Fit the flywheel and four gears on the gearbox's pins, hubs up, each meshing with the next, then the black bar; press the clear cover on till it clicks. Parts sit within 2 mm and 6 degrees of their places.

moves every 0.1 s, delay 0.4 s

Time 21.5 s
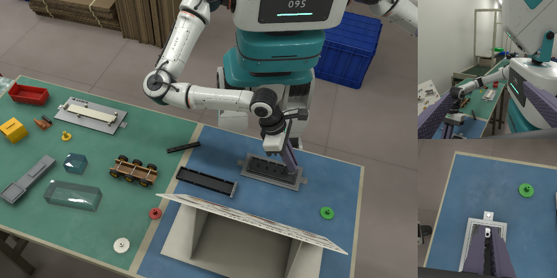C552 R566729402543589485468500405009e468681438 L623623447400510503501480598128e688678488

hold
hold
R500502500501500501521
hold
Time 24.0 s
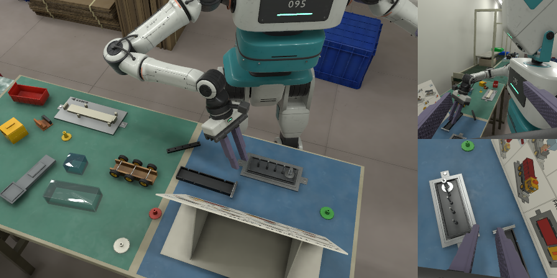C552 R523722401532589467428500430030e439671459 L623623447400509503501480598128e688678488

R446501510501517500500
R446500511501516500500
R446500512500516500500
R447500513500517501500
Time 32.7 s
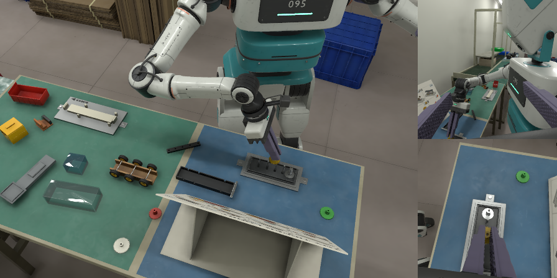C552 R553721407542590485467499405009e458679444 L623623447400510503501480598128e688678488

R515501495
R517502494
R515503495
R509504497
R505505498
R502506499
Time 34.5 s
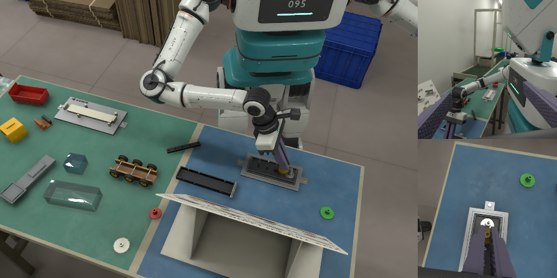C552 R561732404542590485467499406009e465684443 L623623447400510503501480598128e688678488

R500502500500500500521
hold
hold
hold
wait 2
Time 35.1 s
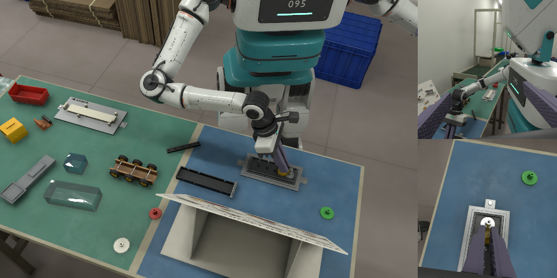C552 R561734404542589485467499406009e465685443 L623623447400510503501480598128e688678488

R500499500
hold
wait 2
R500488500
R498476501
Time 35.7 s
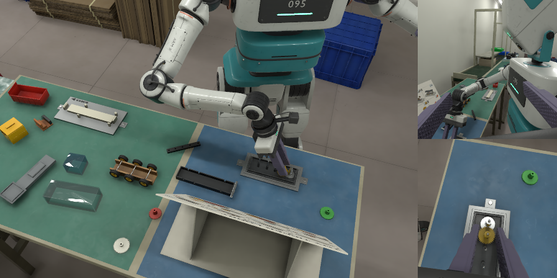C552 R561734404542590485467499406030e465685444 L623623447400509503501480598128e688678488

R487472504501503500500
R474476509501507500500
R461485511500511500500
R453494512500513501500
R450499510501513501500
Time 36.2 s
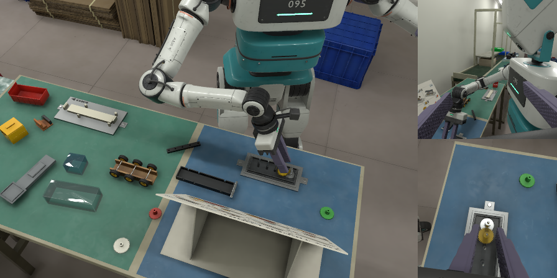C552 R561729404542589485467499406030e464684442 L623623447400510503501480598128e688678488

R449501507501513500500
R448501504500513500500
R448500501500514500500
R449500497500514500500
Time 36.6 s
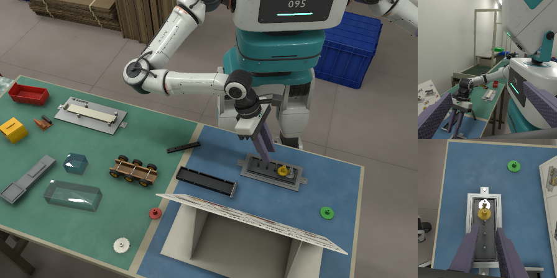C552 R545722409539590479453499412030e451679450 L623623447400509503501480598128e688678488

R448500494501513500500
R448500490501513500500
R449500486500514501500
R451501482500514501500
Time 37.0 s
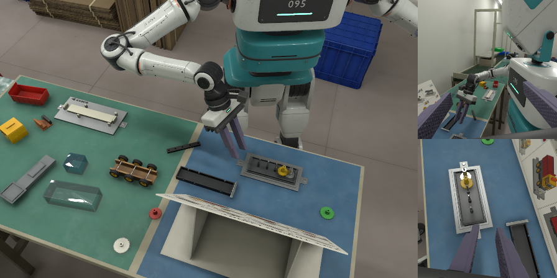C552 R523722410534590471436500423030e434669466 L623623447400509503501480598128e688678488

R451500479500514500500
R453500476500514500500
R455499474500513501500
R458499471500513501500
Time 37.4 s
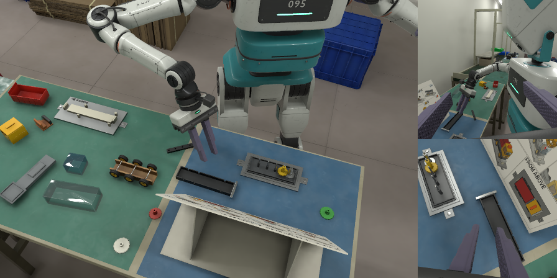C552 R500722406528590466422500438030e426655480 L623623447400509503501480598128e688678488

R461499471500513500500
R467500473500511500500
R473500477500509501500
R480499482499507501500
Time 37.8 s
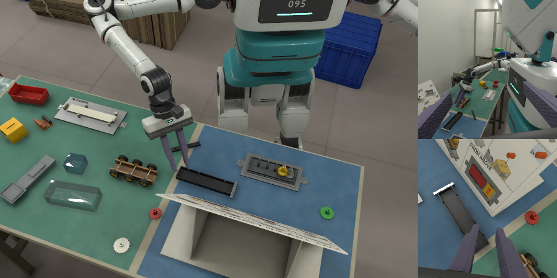C552 R479722396520590461411500455030e424650484 L623623447400509503501480598128e688678488

R486499487499506500500
R493500493
hold
hold
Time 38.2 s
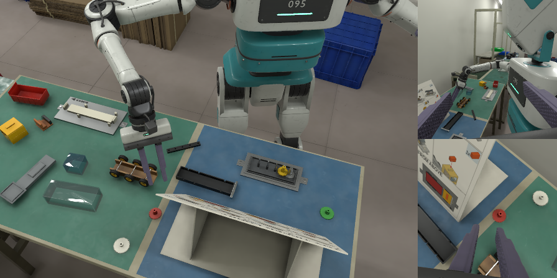C552 R465722384513590459404501471030e426653480 L623623447400510503501480598128e688678488

R500500500
R500502499
R501507493500499501500e503505492
R502514487500498501500
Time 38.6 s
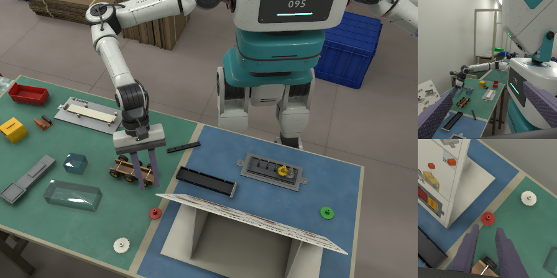C552 R461722380511590457403501476030e426655479 L623623447400510503501480598128e688678488

R504521482500497500500
R504526482500496500500
R504525485
R503523488
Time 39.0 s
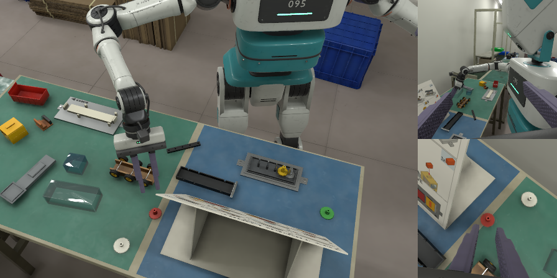C552 R461724378511590457403500475030e427656478 L623623447400510503501480598128e688678488

R503518491
R502513494
R501507497
hold
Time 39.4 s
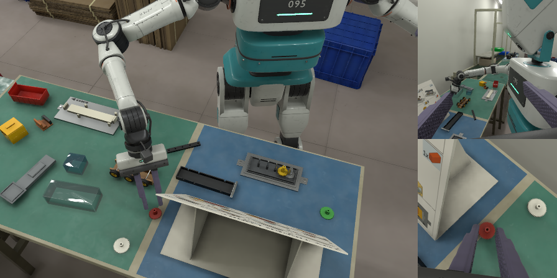C552 R463734371513590458404500471030e431664471 L623623447400510503501480598128e688678488

hold
R500500500500499500500
hold
hold
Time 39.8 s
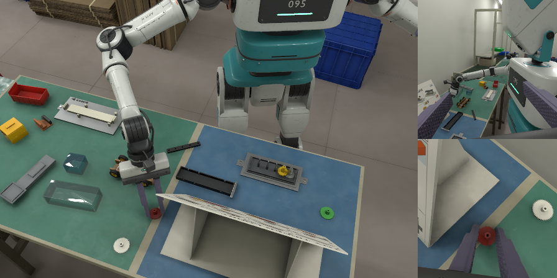C552 R464739369512590458404500471030e433667468 L623623447400510503501480598128e688678488

R500499500500500500470
hold
hold
hold
hold
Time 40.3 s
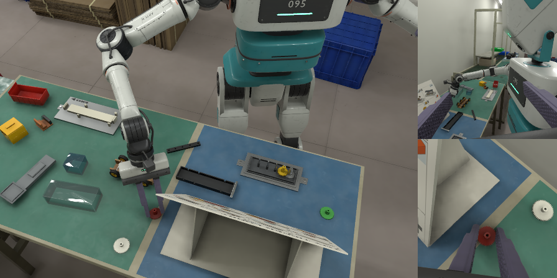C552 R464739369513590458405500470030e433667468 L623623447400510503501480598128e688678488

hold
hold
hold
R500487500
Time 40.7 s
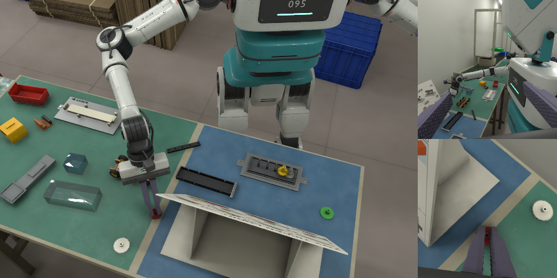C552 R464739369513590458405500470009e433667468 L623623447400510503501480598128e688678488

R500473501
R501462508500499500500
R502460517500496500500
R505469532500492500500
R509482545500488500500
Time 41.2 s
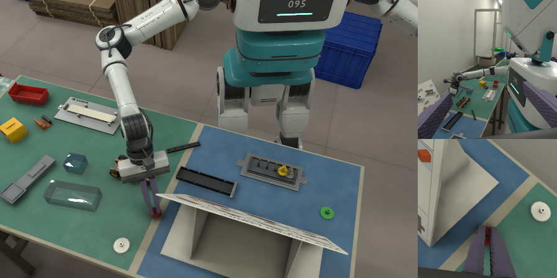C552 R463735369513590458405499470009e433667468 L623623447400510503501480598128e688678488

R515492551501486499500
R521498551501486499500
R530501547501486499500
R538501541501486500500
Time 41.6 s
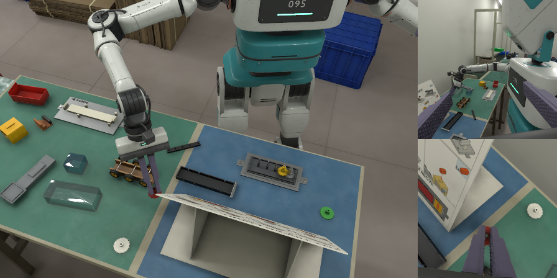C552 R465721379515590458407499462009e428658475 L623623447400509503501480598128e688678488

R546501530501486500500
R551501520500485499500
R555501510500485499500
R556500502500486500500
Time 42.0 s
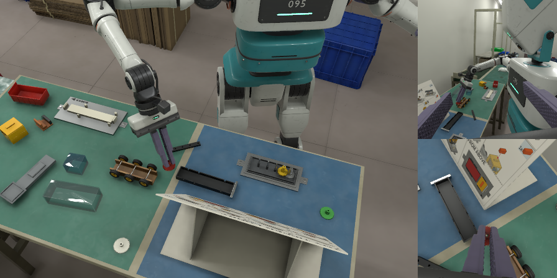C552 R476719401524590463417499444009e423642488 L623623447400509503501480598128e688678488

R556501497501487500500e517546459
R555502495501486500500
R555503494500486500500
R555505495499487499500
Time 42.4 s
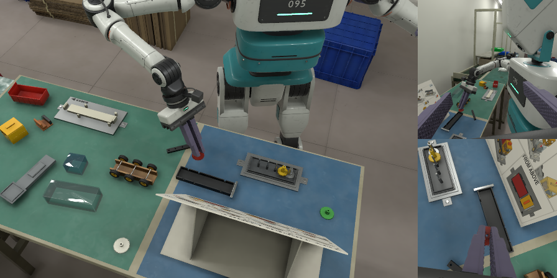C552 R498720408532590469431499427009e424648484 L623623447401510503501480598128e688678488

R553505497499488499500
R549505501500488500500
R541503504500489500500
R532501506500492500500
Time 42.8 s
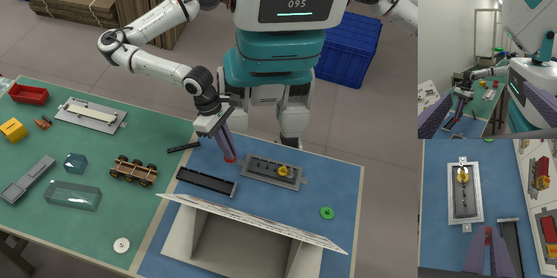C552 R523721406537590477448500415009e434668466 L623623447401510503501480598128e688678488

R522501506500494499500
R515501505500496499500
R508500503
hold
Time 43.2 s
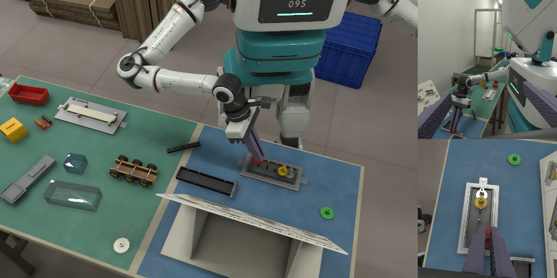C552 R542722407540590484463499407009e448678452 L623623447401510503501480598128e688678488

hold
hold
R507500497
R515501495
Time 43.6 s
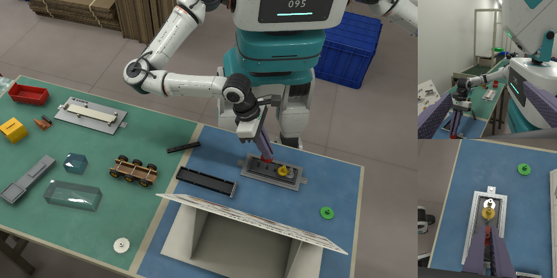C552 R548723409542590485468500405009e453680448 L623623447400510503501480598128e688678488

R517502494
R515503494
R510503496
R505504498
R502505499
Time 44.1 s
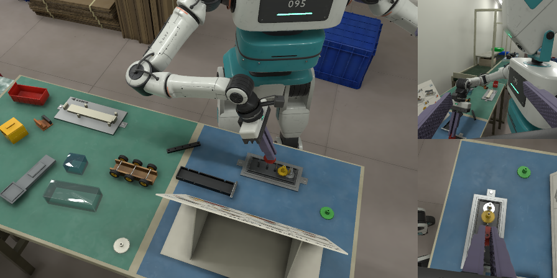C552 R551723408542590486468500405009e456681446 L623623447400510503501480598128e688678488

R501506500
R500506500
R500506500
R499508500
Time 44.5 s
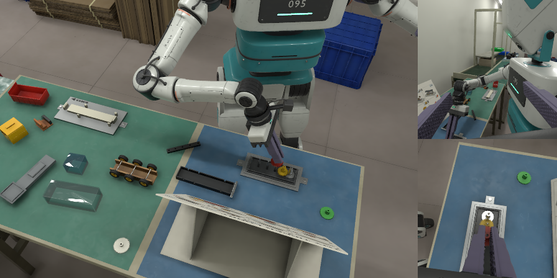C552 R556724406542590485468500405009e460682444 L623623447400510503501480598128e688678488

R500510501
R500511500
R500511500
R500510500
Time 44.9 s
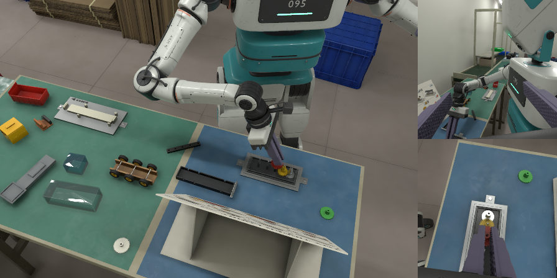C552 R556727406542590486468500405009e460683445 L623623447400510503501480598128e688678488

R500509500
R500505500
hold
R499502500500500501500
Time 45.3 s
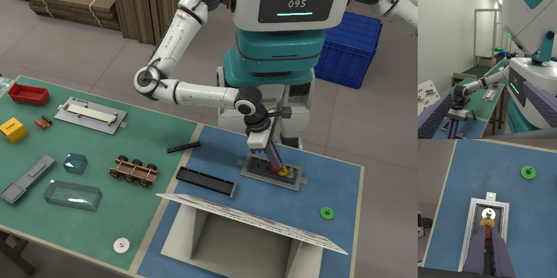C552 R556732406542590486468500405009e460685446 L623623447400510503501480598128e688678488

hold
R499502500500500501521
hold
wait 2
R500501500
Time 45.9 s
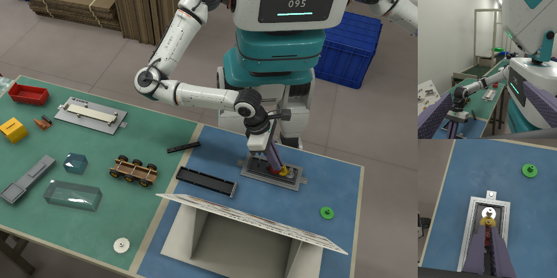C552 R556733406542590485468499405009e460685447 L623623447400510503501480598128e688678488

hold
hold
hold
R500488500
R502477499
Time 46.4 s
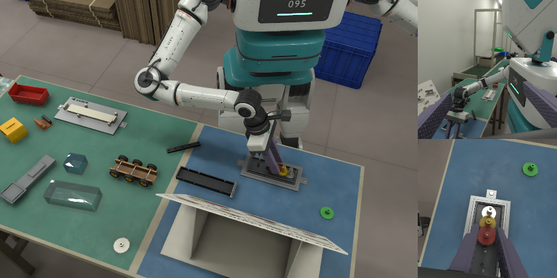C552 R556734406541590485468499405030e460685446 L623623447400509503501480598128e688678488

R508474491500503499500
R517477481500507499500
R525485471500511500500
R531493466500513500500
R532498465500513499500
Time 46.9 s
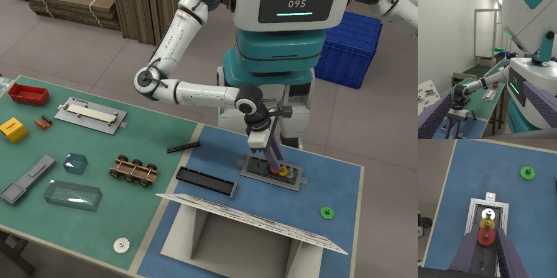C552 R556729406541590485468499405030e461684445 L623623447400510503501480598128e688678488

R530499466499513499500
R526499471499511499500
R522499476499509499500
R516499481499507499500
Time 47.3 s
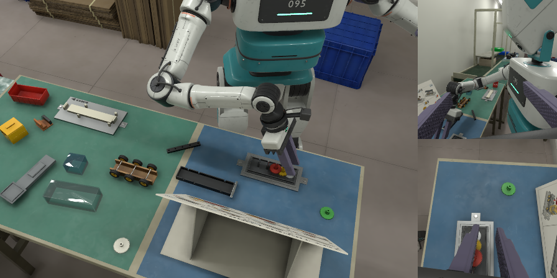C552 R566722395539590480454500411030e473682436 L623623447400510503501480598128e688678488

R511500486499505500500
R506500492499503500500
hold
hold
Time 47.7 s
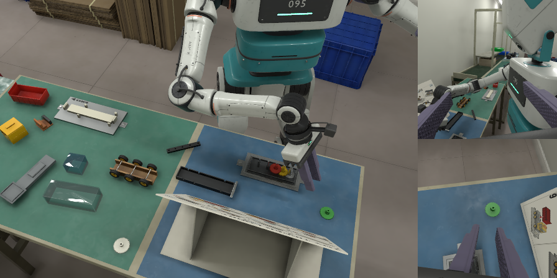C552 R578722382536589473440500420030e488681431 L623623447401510503501480598128e688678488

hold
R505507495
R511515490500499500500
R514522488500498500500
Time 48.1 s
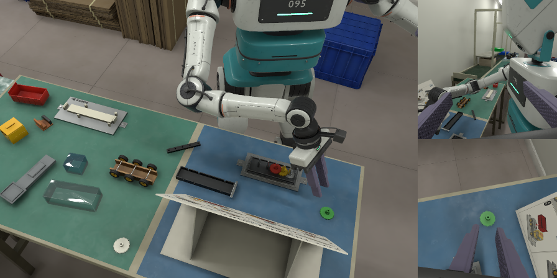C552 R581722378535589471436500423030e492680430 L623623447400510503501480598128e688678488

R514526488500497500500
R513526490
R511523491
R508518494
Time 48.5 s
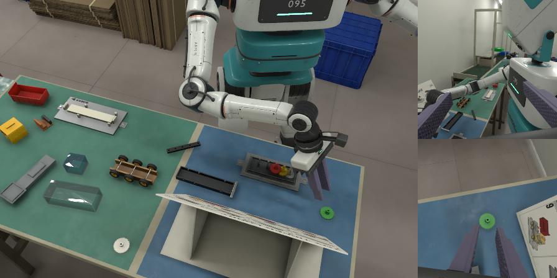C552 R583725376535589471437500423030e495680430 L623623447400510503501480598128e688678488

R505514496
R503507498
R501502499
hold
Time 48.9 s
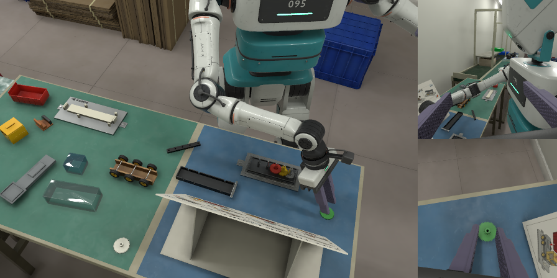C552 R589736371536589473439500421030e502682431 L623623447400510503501480598128e688678488

hold
R500500500500500500470
hold
hold
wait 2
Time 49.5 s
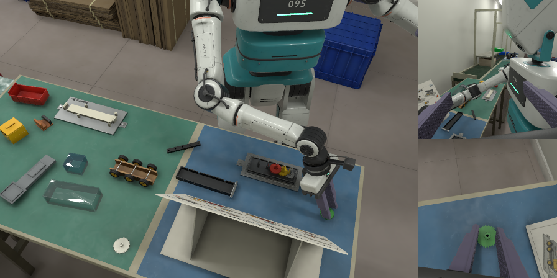C552 R591739370536589472439500421030e504682431 L623623447400510503501480598128e688678488

hold
hold
hold
R500488500
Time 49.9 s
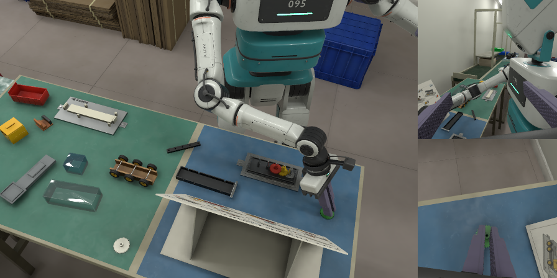C552 R591740370536589472439500421009e504683431 L623623447400510503501480598128e688678488

R499475501
R496465503500499500500
R490463507500498500500
R480468517500496500500
R469478525500494500500
R463490531501492500500
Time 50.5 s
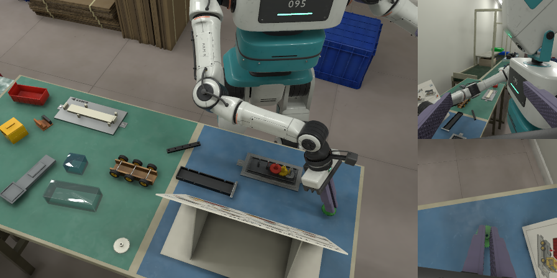C552 R590732371536589472439500421009e503681430 L623623447400509503501480598128e688678488

R461497533501492500500
R461500533501492500500
R461502533501492500500
R461503534501492501500
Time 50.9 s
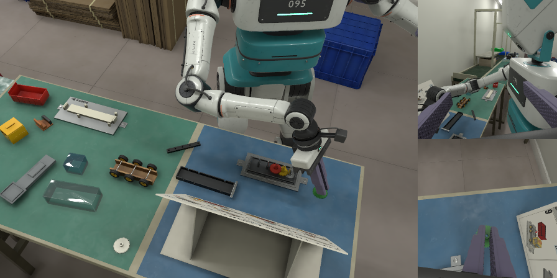C552 R580720379538589474444499417009e492678429 L623623447400509503501480598128e688678488

R461504533501492501500e460502525
R464506531501492500500
R467507528501493500500
R473506523501494500500
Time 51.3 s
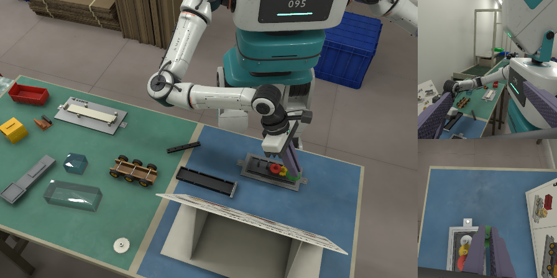C552 R563720393541589478454499411009e472680436 L623623447400509503501480598128e688678488

R478504518501495500500
R485502513
R490501509501498501500
R495500504
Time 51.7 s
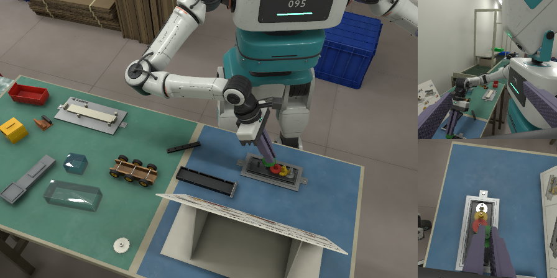C552 R547722406543589483464499407009e454680448 L623623447400509503501480598128e688678489

hold
hold
hold
R508501497
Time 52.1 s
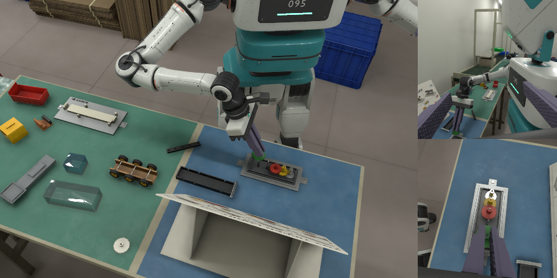C552 R541723411543589486469500405009e447678454 L623623447400509503501480598128e688678489

R516501494
R518502494
R516503495
R511505496499500499500
R506506498
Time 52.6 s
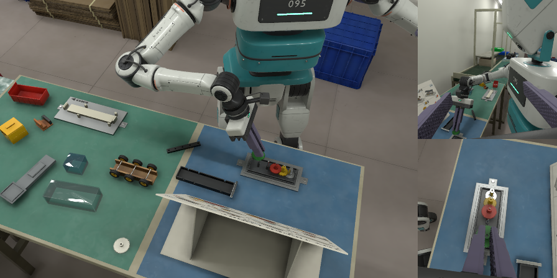C552 R543723410543589486469501405009e448678453 L623623447401510503501480598128e688678489

R502506499
R501506500
R500506501
R500506501
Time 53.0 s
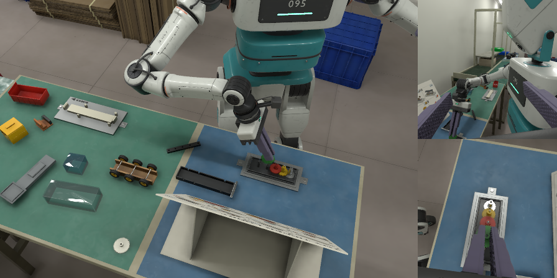C552 R549724408543589486469500405009e454681449 L623623447400510503501480598128e688678488

R500508500
R500511500
R500513500
R500512500
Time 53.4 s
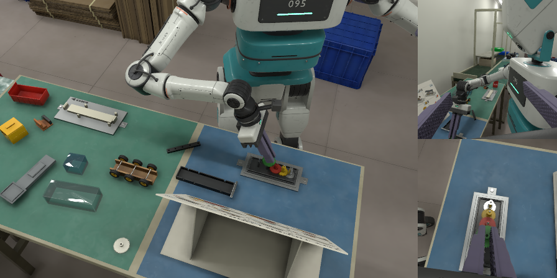C552 R550727408544589486469500405009e454682449 L623623447400510503501480598128e688678488

hold
hold
R500501500500500501521
hold
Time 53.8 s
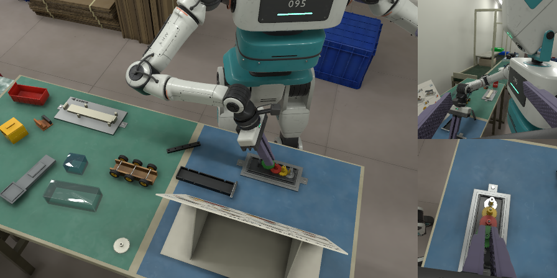C552 R550731408543589486469500405009e454683451 L623623447400510503501480598128e688678488

hold
hold
R500500500
hold
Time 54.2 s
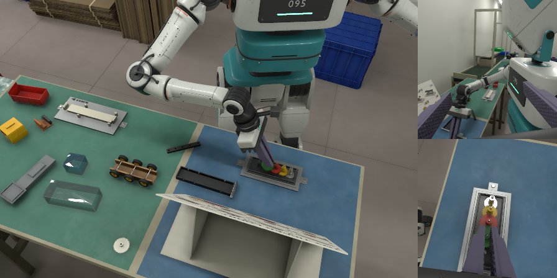C552 R550733408543589486469500405009e454684451 L623623447400510503501480598128e688678489

hold
R499487500
R497476500500501500500
R484475500500505500500
R468481501501508500500
